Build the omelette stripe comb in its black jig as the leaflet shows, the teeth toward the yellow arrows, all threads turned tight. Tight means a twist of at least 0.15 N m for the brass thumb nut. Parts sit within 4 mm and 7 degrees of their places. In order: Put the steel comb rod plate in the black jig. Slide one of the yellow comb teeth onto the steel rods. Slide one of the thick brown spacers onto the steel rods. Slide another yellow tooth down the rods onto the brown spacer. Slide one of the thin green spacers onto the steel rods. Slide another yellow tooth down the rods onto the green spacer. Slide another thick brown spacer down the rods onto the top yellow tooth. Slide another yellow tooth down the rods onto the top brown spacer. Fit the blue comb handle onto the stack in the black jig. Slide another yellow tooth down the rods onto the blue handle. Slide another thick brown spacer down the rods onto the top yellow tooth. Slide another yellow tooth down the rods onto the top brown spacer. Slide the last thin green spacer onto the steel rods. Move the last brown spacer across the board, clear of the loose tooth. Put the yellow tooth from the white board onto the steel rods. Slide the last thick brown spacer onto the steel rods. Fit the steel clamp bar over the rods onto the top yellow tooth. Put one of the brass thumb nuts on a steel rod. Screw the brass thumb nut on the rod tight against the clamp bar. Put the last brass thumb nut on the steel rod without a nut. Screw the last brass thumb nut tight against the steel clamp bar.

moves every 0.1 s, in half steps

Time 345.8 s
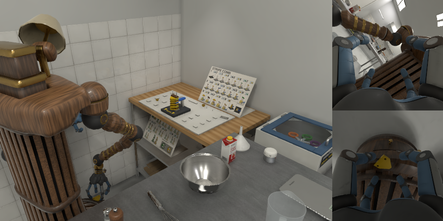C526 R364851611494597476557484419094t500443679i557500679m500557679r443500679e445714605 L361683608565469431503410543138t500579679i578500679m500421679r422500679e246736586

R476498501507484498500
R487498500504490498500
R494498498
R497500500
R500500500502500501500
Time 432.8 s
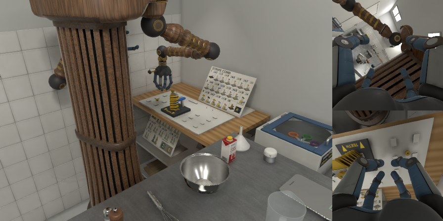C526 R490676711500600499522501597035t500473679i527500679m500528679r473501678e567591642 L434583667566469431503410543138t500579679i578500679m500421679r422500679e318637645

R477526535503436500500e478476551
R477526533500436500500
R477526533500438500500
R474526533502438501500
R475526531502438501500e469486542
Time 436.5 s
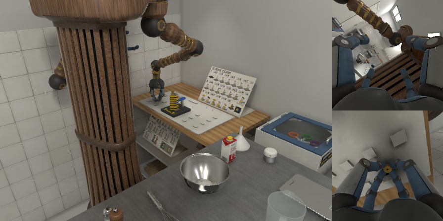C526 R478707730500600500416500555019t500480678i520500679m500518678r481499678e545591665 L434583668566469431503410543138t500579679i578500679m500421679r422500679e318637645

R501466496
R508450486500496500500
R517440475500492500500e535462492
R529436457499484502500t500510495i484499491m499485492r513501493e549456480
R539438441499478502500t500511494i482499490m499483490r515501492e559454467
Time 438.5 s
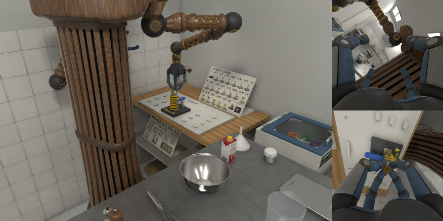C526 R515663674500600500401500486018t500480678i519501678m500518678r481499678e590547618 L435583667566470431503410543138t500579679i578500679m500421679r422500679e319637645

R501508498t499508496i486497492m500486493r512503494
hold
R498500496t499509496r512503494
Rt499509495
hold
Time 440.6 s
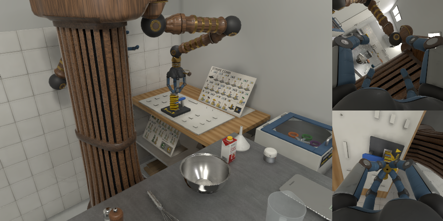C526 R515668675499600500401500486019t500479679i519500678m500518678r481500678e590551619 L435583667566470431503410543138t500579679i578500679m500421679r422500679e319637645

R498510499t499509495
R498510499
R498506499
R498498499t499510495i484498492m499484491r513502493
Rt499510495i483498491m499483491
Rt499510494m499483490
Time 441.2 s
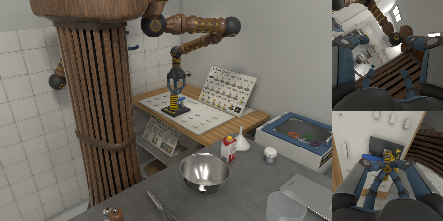C526 R515670675500600500401500486019t500479678i519500678m500518678r481499678e589553619 L435583667566470431503410543138t500579679i578500679m500421679r422500679e319637645

Rt499510495
Rt499510495
Rt499511495
R498500499500504500500t499509495i486499492m499485492r512502494
R498500499500532500500t499509495
R498500499500562500500t499510494i485499491m499484491r513502493
R501500498500576500500t499512494i482499490m499482490r514502492
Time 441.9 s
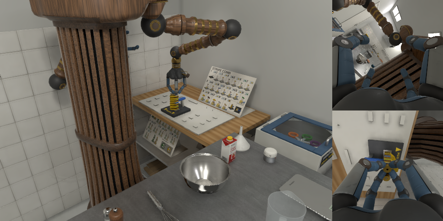C526 R515670675500600500400500510019t500479678i520500678m500518678r481499678e590557616 L435583667566470431503410543138t500579679i578500679m500421679r422500679e319637645

R500500500500574500500t499509495i486499493m499486492r512502494
R498498499500544500500t500503499i495500498m500495498r504501498
R497500498500514500500t500499500i501500500m500501500r499500500
R498500499t500498500i501500500m500501500r498500500
Rt500498500i502500500m500502500r498500500
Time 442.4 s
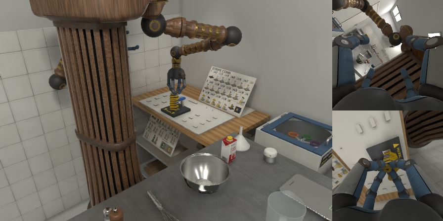C526 R515670675499600500410499544022t500478679i521500679m501519679r480499678e590564612 L435583667566470431503410543138t500579679i578500679m500421679r422500679e319637645

Rt500498500i502500500m500502500r498500500
Rt500497500i503500500m500503500r497500500
Rm499504500
Rt500499500
Rt500501500
R498496499
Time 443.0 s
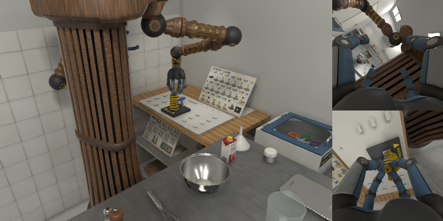C526 R515670675499600500410499544028t500474679i525500679m501522678r477499678e590564612 L435583667566470431503410543138t500579679i578500679m500421679r422500679e319637645

R498478499m499503501e502482504
R498464499501494498500t500502500i497500500m499501501r502501501e505466507
R498474499501458498500t500505500i495500500m500497501r504501501
R497490498500420500500i495500500
R498498499500404500500t500505500i494500500m500495500r506500500
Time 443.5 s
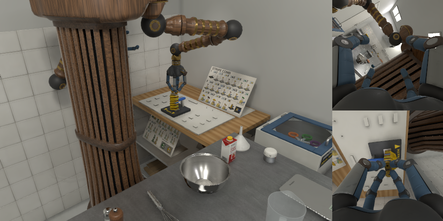C526 R515665675500600500401500513023t500479679i521500679m500522679r479500679e590555615 L435583667566470431503410543138t500579679i578500679m500421679r422500679e319637645

R500500497500402500500t500501500i498500499m500498499r503500499
R498498499500402500500t500504498i493500496m500492496r508500496e489444540
R500498497500404500500t500502500i498500500m500497500r502500500
R500498497500404500500t500503499i495500498m500495498r505500498
R500498497500402500500t500507497i489500495m500490495r511500495e484446536
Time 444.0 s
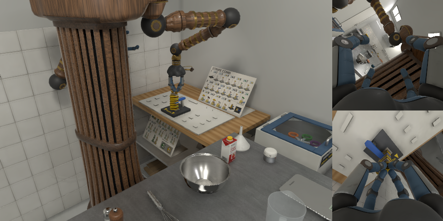C526 R515665675500600500431500428013t500483678i515500678m500516678r485500678e588540625 L435583667566469431503410543138t500579679i578500679m500421679r422500679e319637645

R498498499500402500500t500500501i501500501m500501501r498500501
R498498499500402500500t500501499i498500499m500498499r502500499
R500498497500402500500t500497502i505500503m500504503r494500503e479446537
R500498497500402500500
R498498499500404500500r496500502
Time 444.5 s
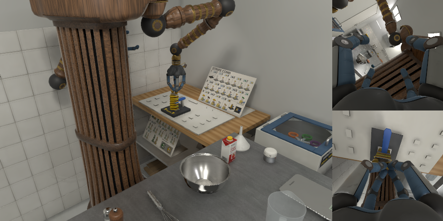C526 R515665675500600500519500402012t500484678i515500678m500515678r485500678e582525636 L435583667566469431503410543138t500579679i578500679m500421679r422500679e319636645

R498500499500410500500
R500510497500444500500e494500511
R500520497500490500500e518544484
R501516496502542501500e526560467
R501510498502584501500
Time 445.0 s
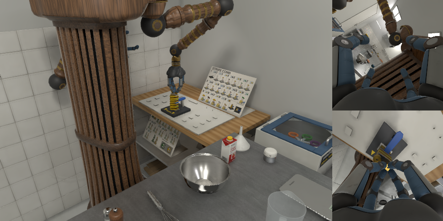C526 R515667675500600500547500412013t500483679i515498678m500516678r484500679e582527636 L434583667566470431503410543138t500579679i578500679m500421679r422500679e319637645

R501510498500602503500i502502501
R498510499499606502500i502503501
R498510499500606500500
R498510499501606498500i503504502m500502502
R498508499502606501500
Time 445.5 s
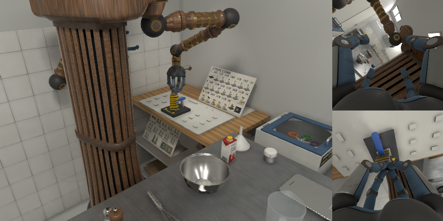C526 R515667675500600500453500412013t500483679i516498678m500515678r483500679e588544624 L435583667566470431503410543138t500579679i578500679m500421679r422500679e319637645

R498510499502606501500i503505502m500503502e510564462
R498510499500606500500e506568464
R498510499500604500500e502574461
R498510499501604498500m500504502e501574460
R498510499501606498500i503505502e497574462
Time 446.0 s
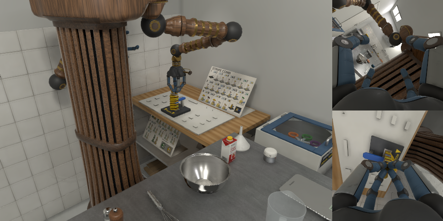C526 R515667675500600500402499481013t500483679i516499678m500515678r483500679e590560613 L435584667566470431503410543138t500579679i578500679m500421679r422500679e319637645

R496510499500606500500i503506502
R497510500500606500500
R497508500501606498500m501505503
R497508500501606498500
R497508500501602498500i504506502m501506503
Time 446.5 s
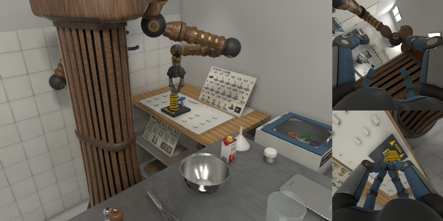C526 R515667674499600500438500579015t500483679i515499678m500517680r483499679e587580602 L435583667566470431503410543138t500579679i578500679m500421679r422500679e319637645

R497508500501594498500e477566471
R497508500501588498500t500501500i505506503m500500499e479552478
R497508500500594500500m500497498r501502499e479546481
R499508502500604500500i506505503e473560476
R498506499500608500500m500497499e461576472
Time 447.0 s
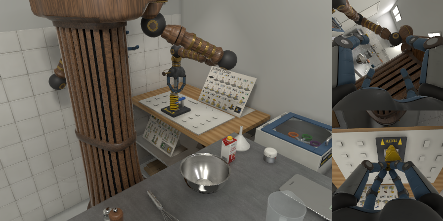C526 R515667675499600500524500597016t500483679i519505680m500518679r483500678e581596595 L435583667566470431503410543138t500579679i578500679m500421679r422500679e319637645

R497504500500610500500t500501499r501501500
R497506500500610500500i498496499
R497504500501610498500i496495498
R497504500500612497500m499497499e435578476
R497506500498610499500i497497499
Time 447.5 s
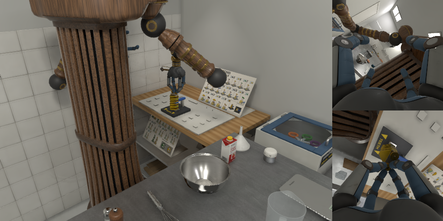C526 R515667675499600500596501528015t500484679i518501680m501518680r483502679e566618587 L435583667566470431503410543138t500579679i578500679m500421679r422500679e319637645

R497506500500582500500i497498499r501499501
R498504499501538498500m498496498r501498500
Ri497498498
hold
Rt500499500i498498498r501498500
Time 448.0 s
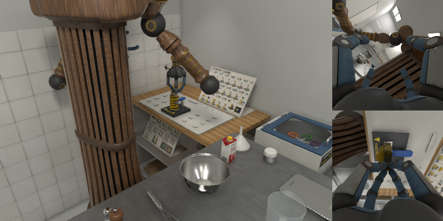C526 R515667675500600500600500492014t500484679i517500679m500518679r483501679e558626585 L435583667566470431503410543138t500579679i578500679m500421679r422500679e319637645

R498498499t500498500i500499499m499498498r499498500e511492506
R498486499t500499500i499499499m499497498r501498500e520482510
R498484499500474500500t500501500i499500500e537464514
R498490499500428500500t500503499i497501499m500496499r505500498e555440518
R500496497500402500500t500506497i492501496m501492496r510501495e564426519
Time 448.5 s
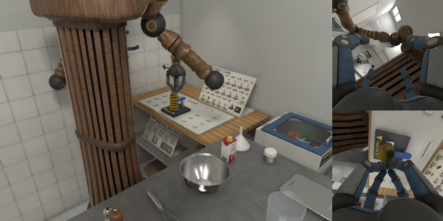C526 R515665675500600500598500518011t500483678i516499678m499514677r484499679e567617588 L435583667566469431503410543138t500579679i578500679m500421679r422500679e319637645

R500498497502396501500t500500501i501501501m501502501r499501500
R498498499502394501500
R500498497500394500500e552420528
R500498497499394502500t500499500
R500498500499394502500m500501501
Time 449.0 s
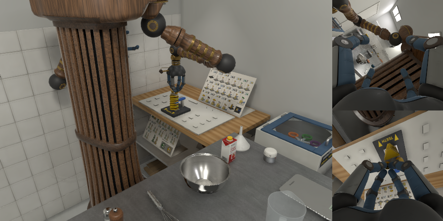C526 R515665675500600500536500593013t500483679i516500679m500516678r484500678e581596595 L435583667566470431503410543138t500579679i578500679m500421679r422500679e319637645

R500498500502396501500e533424529
R500498497502396501500
R500498497499394502500
R498498499499394502500
R498500499500396500500e514430537
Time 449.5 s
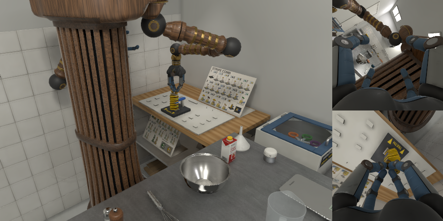C526 R515665675500600500439500580014t500483679i516500679m500517679r484500678e589576604 L435583667566470431503410543138t500579679i578500679m500421679r422500679e319637645

R498498499502398501500
R500498497500400500500
R500498497500400500500
R498498499500400500500e503436535
R498498499500400500500
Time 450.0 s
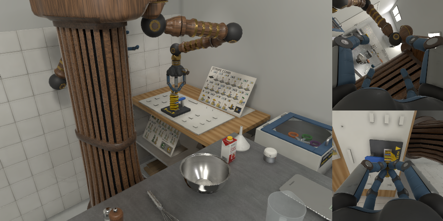C526 R515665675500600500400500494014t500483679i516500679m500517679r484500678e590558614 L435583667566469431503410543138t500579679i578500679m500421679r422500679e319637645

R498498499500400500500
R500498497500400500500
R498498499502400501500e490438538
R500500497500400500500
R500498497500400500500
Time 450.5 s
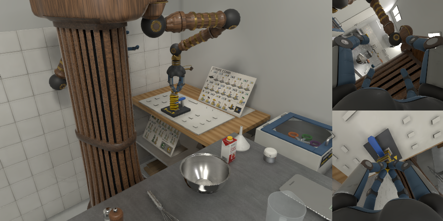C526 R515665675500600501440501420014t500483679i516500679m500517679r484500678e588541624 L435584667566470431503410543138t500579679i578500679m500421679r422500679e319638645

R498496499499400502500
R498500499500406500500
R498512499500442500500
R498520496500488500500
R500516497500542500500
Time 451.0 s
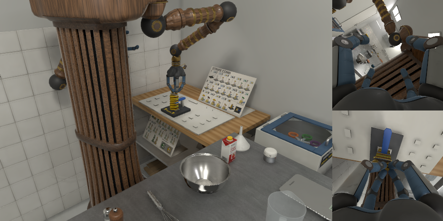C526 R515667675500600500509500400013t500483679i516499678m500516678r484500678e585534631 L434583667565469431503410543138t500579679i578500679m500421679r422500679e319637645

R501510498502586501500
R500510497502604501500
R500510497502606501500i501502501m499502501e514566460
R498508499500606500500
R497508500500606500500i502503501m500503502
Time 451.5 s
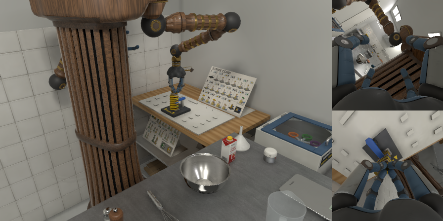C526 R515667675500600500427500432012t500483679i515498678m500515678r483500678e589548621 L435583667566470431503410543138t500579679i578500679m500421679r422500679e319637645

R498508499502604501500i503504502
R498508499502604501500
R498508499500606500500e497570465
R498508499500606500500t500501500i503505502m499504502
R497508500501606498500m499504503
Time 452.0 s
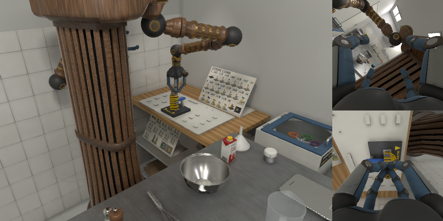C526 R515667675499600500403499523012t500483679i515498678m500515678r483500678e590566609 L435583667566470431503410543138t500579679i578500679m500421679r422500679e319637645

R497508500501606498500
R497508500500606500500i504506502m500505503
R498508499500606500500i504505502e479574466
R498508499500606500500m500507504
R498508499498608499500i500499500
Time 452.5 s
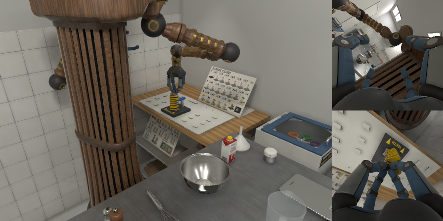C526 R515667675499600500467499594011t500483679i519504680m500514678r483500679e585586599 L435583667566470431503410543138t500579679i578500679m500421679r422500679e319637645

R498508499498610499500i498496499m499508504
R498508499498610499500
R497508498500610500500i498497499m499509505e455580470
R498508499500612500500e451578472
R498508499498612499500m500510505
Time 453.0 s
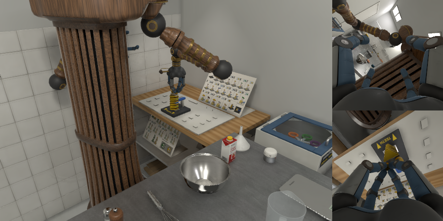C526 R515667675499600501556500583011t500484679i517500679m500514678r483501679e574608590 L435583667566470431503410543138t500579679i578500679m500421679r422500679e319637645

R498508499498610499500r502498500
R498506499498610499500m500501500
R497506498500612500500m500495497r501497501e420578478
R497506498501608498500i499500500m500494497r501496501
R498506499500602497500t500499500m500495497e421564491
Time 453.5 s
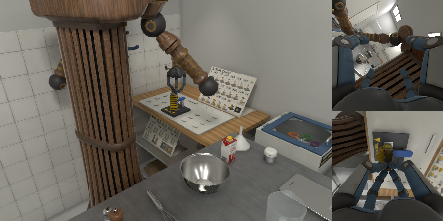C526 R515667674499600500599501484016t500484679i518500679m500519680r484502679e554630583 L435583667565470431503410543138t500579679i578500679m500421679r422500679e319637645

R497506500498592499500i498500499r500495500e448538498
R497506500500558500500e480514500
Rm500498499r500494501
Rm501497499r500494501
Rt500499501i498499499
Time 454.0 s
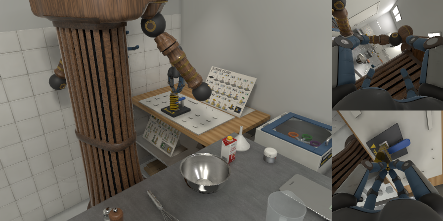C526 R515667674499600500583501444014t500484678i517501679m500518679r484501679e548635583 L435583667566470431503410543138t500579679i578500679m500421679r422500679e319637646

Ri497499499r500494500
R497504500t500497501i499499499m501500499r497494500
R497494500e513490506
R497484500500494500500t500499500i498499499m500499499r499494500e533476510
R501486498501456498500t500502500i499500500r501500500e557454512
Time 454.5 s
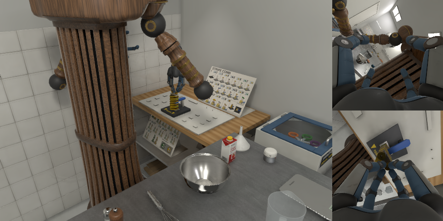C526 R515666675500600500584500445016t500481679i517500678m501517678r482496679e551632585 L434583667566470431503410543138t500579679i578500679m500421679r422500679e319637645

R500494497500416500500m500500501r501504500e575436511
R501498496500398500500m500500501
R500498497502394501500
R501498498500394503500i501500500e568422518
R500498497499394502500
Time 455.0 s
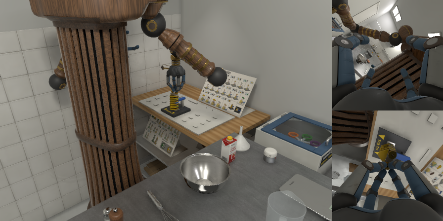C526 R515665675500600500597500525014t500483679i516500679m500517679r483499679e571613589 L435583667566470431503410543138t500579679i578500679m500421679r422500679e319637645

R498498499502394501500e554420525
R498498499502396501500
R500498497499396502500
R500498497499394502500
R501498498502394501500e533420529
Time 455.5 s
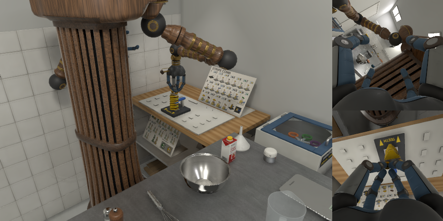C526 R515665675500600500520500598013t500483679i517500679m500516679r483499679e583592597 L435583667566469431503410543138t500579679i578500679m500421679r422500679e319637645

R500498500502396501500
R500498497499396502500
R498498499499394502500
R498498499500396500500e516430535
R498498499500400500500
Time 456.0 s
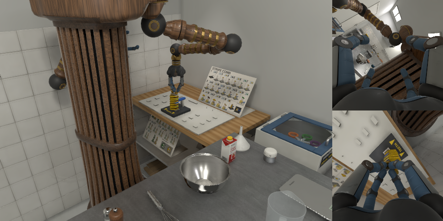C526 R515665675500600500427500569013t500483679i517500679m500516679r483499679e589571607 L435583667566470431503410543138t500579679i578500679m500421679r422500679e319637645

R500498497500400500500
R500498497502400501500e504438531
R498498499502400501500
R498498499500400500500
R498498499500400500500
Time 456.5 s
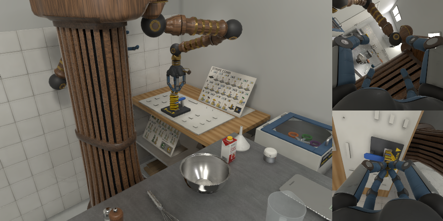C526 R515665675500600500401500489013t500483679i517500679m500516679r483499679e590554616 L435583667566470431503410543138t500579679i578500679m500421679r422500679e319637645

R500500497500400500500e492438539
R500498497500400500500
R498498499500400500500
R498498496500400500500
R500498497500400500500
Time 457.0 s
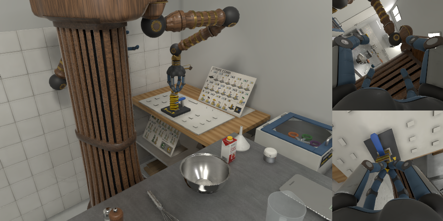C526 R515665675500600500453500412013t500483679i517500679m500516679r483499679e587538626 L435583667565469431503410543138t500579679i578500679m500421679r422500679e319637645

R498504499500418500500e484462533
R498516499500460500500
R498520499502510501500
R500510497502562501500
R501510498500594500500i500501501m499501501e517560465
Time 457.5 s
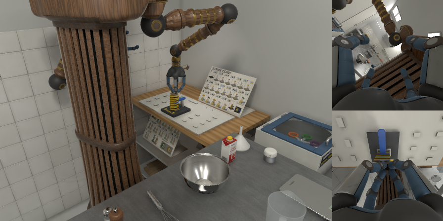C526 R515667675500600500478500402012t500483679i517499678m501515678r483499679e587538628 L434583667565470431503410543138t500579679i578500679m500421679r422500679e319637645

R501510498500604500500t500500499i500502501m499502501e517566460
R500508500502606501500e515568456
R498510499502606501500m499503502e511568457
R498508499500606500500i501503501
R498508499500606500500
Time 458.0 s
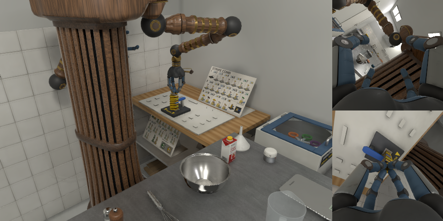C526 R515667675500600500407500464012t500483679i516498678m500515678r483499679e590554617 L435583667566470431503410543138t500579679i578500679m500421679r422500679e319637645

R498508499500606500500i502504502
R498508499500606500500m500504503
R498508499501606498500t500501500
R497508500501606498500i503505502m500505503e490572464
R497510500500606500500e486572466
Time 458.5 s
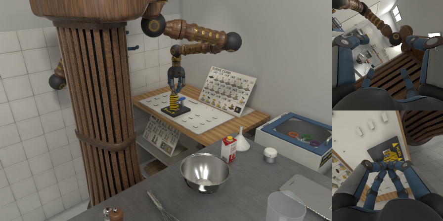C526 R515667674500600500414500551012t500483679i515498679m499514678r483499679e589573606 L435583667566470431503410543138t500579679i578500679m500421679r422500679e319637645

R498510499500604500500m500506503
R500508500501606498500i503504501r501501500
R498508499498608499500i503503501m501507503
R498508499498608499500m500508503
R498508499498610499500i500499500m500509504e462578468
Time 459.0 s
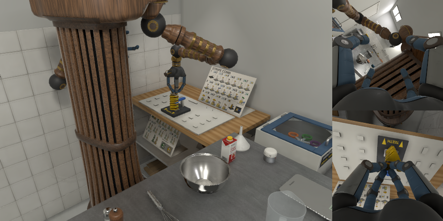C526 R515668675499600500506500600013t500484679i519504680m501517679r483501679e582594596 L435583667566470431503410543138t500579679i578500679m500421679r422500679e319637645

R498506499500612500500i499497499e456578468
R498506499501612498500i498496499m500498500
R497506498500610500500m500495498r500498500
R496506499500610500500t500499501i497497499e437582476
R497506500498612499500i497497499m500497498
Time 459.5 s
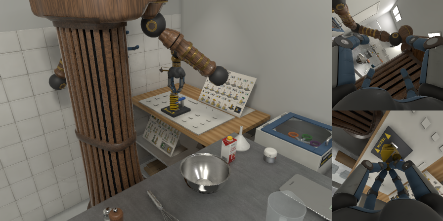C526 R515668674499600500589501545015t500484678i518501680m500519680r483502679e569615587 L435583667566470431503410543138t500579679i578500679m500421679r422500679e319637645

R497506500498612499500r500497500
R497506500501610498500i497497499m500498499e417576483
R496506499500606497500i497497498m500498499
R497506498498600499500r501496500e437548493
R497506500501580498500i497497498m500497499e471520498
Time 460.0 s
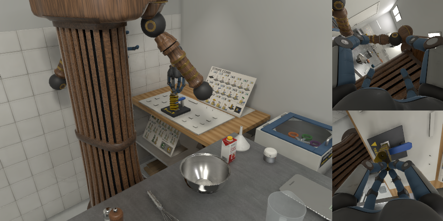C526 R515668674499600500586501449014t500484679i517500679m500518679r483502679e548634583 L434583667565470431503410543138t500579679i578500679m500421679r422500679e319637646

R499506502501540498500
R498504499500512500500t500498501
Rr501495500
Rm500497498
Rm500497498
